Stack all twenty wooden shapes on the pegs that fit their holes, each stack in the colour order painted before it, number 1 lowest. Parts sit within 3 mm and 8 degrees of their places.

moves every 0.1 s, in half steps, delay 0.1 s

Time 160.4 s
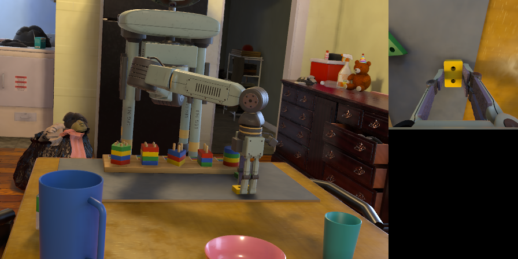C512 R544603578500600500529500404037e464534621

R484460533500538500500
R481462537500538500500
R479464541502538499500e466486513
R477462542502540499500e465494511
R477466542503540501500e467498511
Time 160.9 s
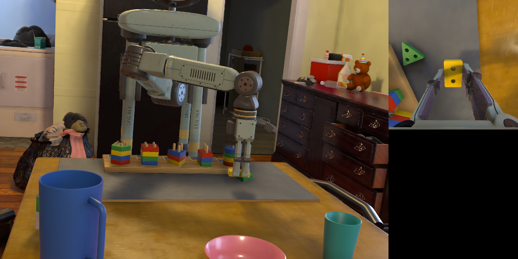C512 R540593586500600499500499400037e457528624

R479466542501538502500e469500510
R479468542501538502500e471494513
R478468543500538500500e471484518
R476468544502538499500e469496514
R476470544502540499500e468502512
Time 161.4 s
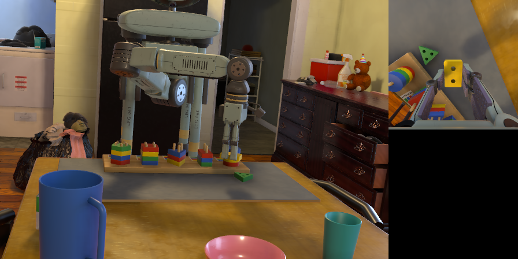C512 R533583599500600499461499408037e447526629

R475476547503540501500e471492518
R474482550501538502500e471482522
R474490550501538502500e469504514
R472498551500540500500e468512512
R472502551502540499500e466504518
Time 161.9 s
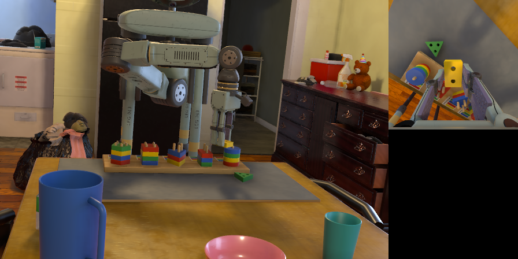C512 R527579612500600499431500427037e438526633

R473502552502538499500
R473504552503538501500e469494523
R474506550501538502500e471514513
R475510547501538502500e468516512
R479512541502538499500
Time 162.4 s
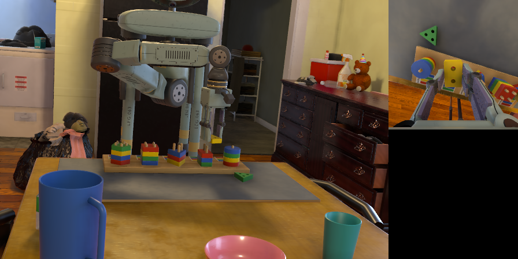C512 R520580625500600499410500456037e430527638

R484514529502534499500
R492514515500528500500
R497510506500516500500
hold
R500500500
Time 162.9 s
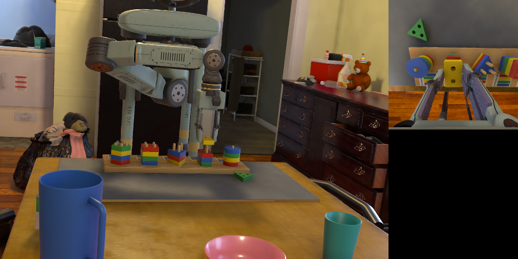C512 R517583631500600500402500478037e427525641

hold
hold
R499504498500502500500
R499508498
R500512500
R500516500
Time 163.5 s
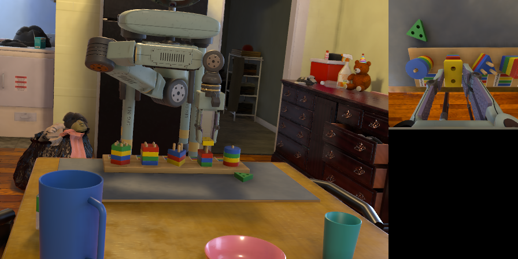C512 R517584631500600500402500479037e427526641

R502524499
R502528499
R500524500
R498516501
hold
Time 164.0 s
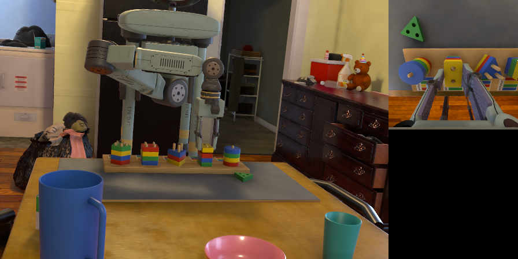C512 R517590631500600500402500479037e426528640

R500502500
hold
hold
R500500500
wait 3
R500500500500500500510
R500500500500500500509
hold
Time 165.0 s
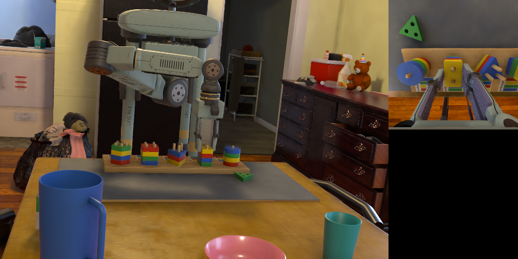C512 R517590631500600500402500479042e426528640

hold
R500492500
R500474500
R512458496500498500500
R535452484500494500500
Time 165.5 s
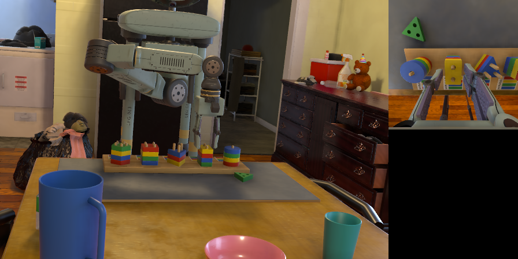C512 R517585630500600500402500478046e427526641

R559464471501490502520e563498456
R579492461501490502500e580514442
R588522456500490500500
R586544457499490498500
R579558461499488498500
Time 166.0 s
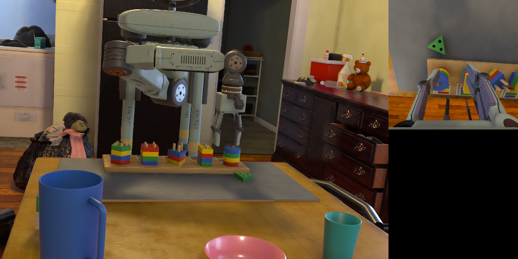C512 R537585621500600501405500470066e447528628

R570564465497488499500
R556560473497490499500
R538552482499490498500
R519536490499494498500
R507518496
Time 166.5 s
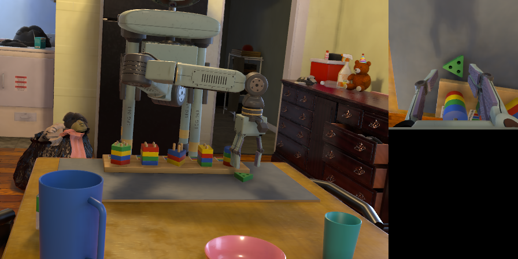C512 R549599614500600501408500461066e459535621

R502504499
hold
hold
R500512500
R500522500
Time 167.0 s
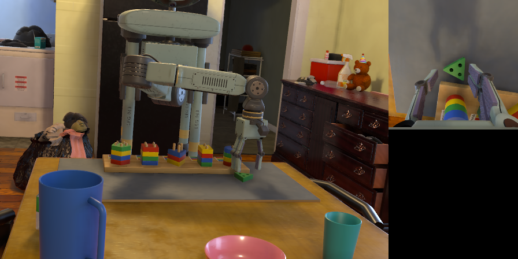C512 R550600614500600500408500461066e459535621

R500528500
R500526500500500500491
R500518500
R500510500
R500504500
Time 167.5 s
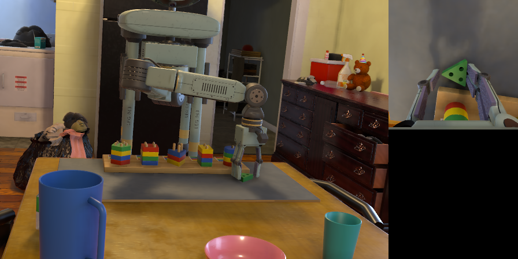C512 R550606614500600500408500461057e460538621

R500502500
R500500500500500500488
hold
R500500500
hold
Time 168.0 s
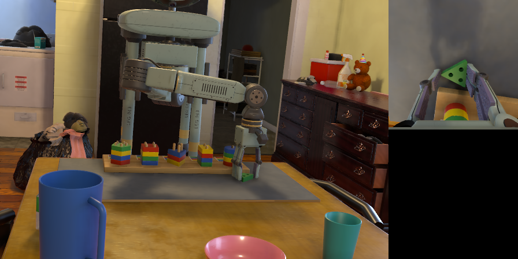C512 R550606614500600500408500461054e460538621

R500498500
R498482501
R494462501500498500500
R478442505500494500500
R462430509500490500500
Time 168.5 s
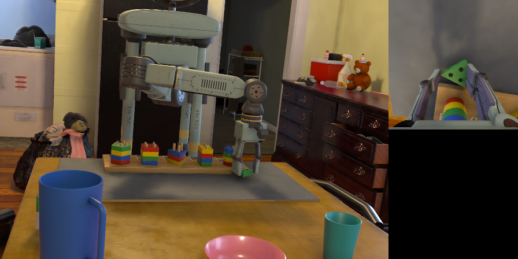C512 R548599615500600500409500460054e457534622

R446426513500486500500
R436428516501486502500
R426444519501486502500
R417458519501486502500e424498536
R409474521501486502500
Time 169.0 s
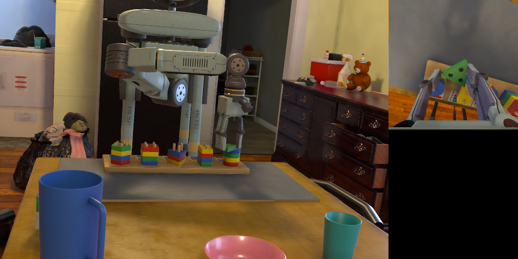C512 R530582619500600499414500448054e440529631

R404484524503486501500
R402494524503486501500
R406500523501486502500
R409506521501486502500
R420508520501486502500
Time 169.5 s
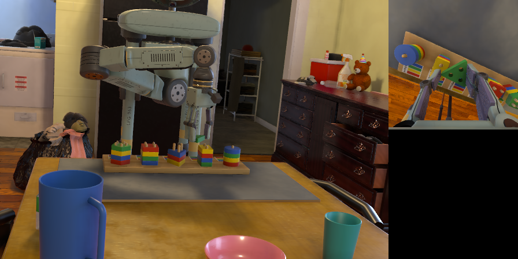C512 R505580625500600499422500438054e418534645

R439514514501488502500
R463516508501490502500e468512530
R484510504e486498516
R495502503500498500500e496494509
R500500500
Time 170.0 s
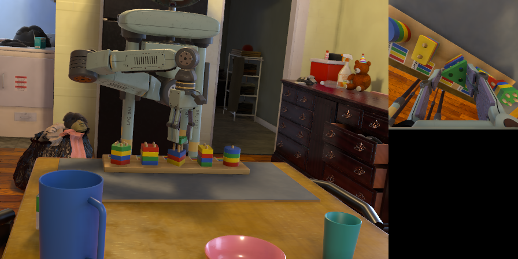C512 R496583627500600500426500432054e411537653

hold
hold
hold
R500504500
R498508501
R498512501
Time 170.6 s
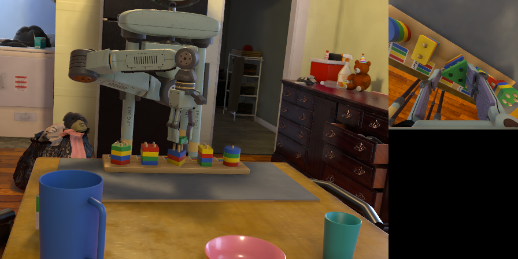C512 R496583627500600500426500432054e410537653

R500516500
R500524500
R500530500
R500524500
R500516500
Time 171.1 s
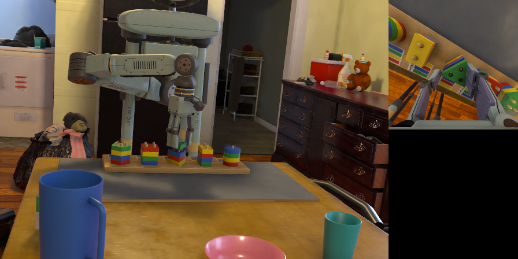C512 R496589627500600500426500432054e410540653

hold
hold
hold
R500502500500500500510
hold
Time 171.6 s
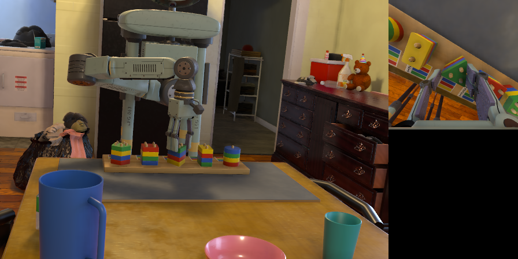C512 R496591627500600500426500432056e410540653

R500500500
hold
R500486500
R500466500
R500438500
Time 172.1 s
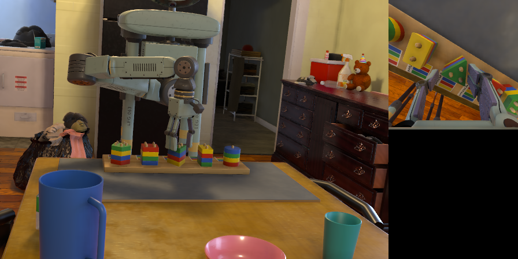C512 R496587627500600500426500432064e410539653

R500414500
R500398500500500500524
R500394500
R500408500
R500430500
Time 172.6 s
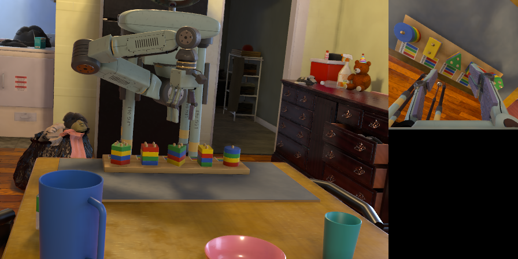C512 R496563628500600499426500432076e413527655

R502456499
R502480499
R500496500
hold
hold
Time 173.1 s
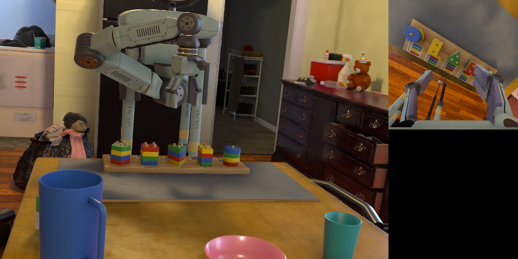C512 R496557627500600500426500432088e414524655

hold
hold
hold
hold
hold
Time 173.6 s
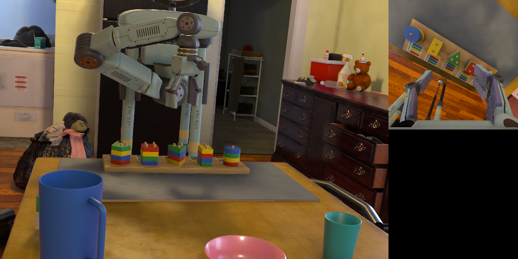C512 R496557627500600500426500432088e414524655

done
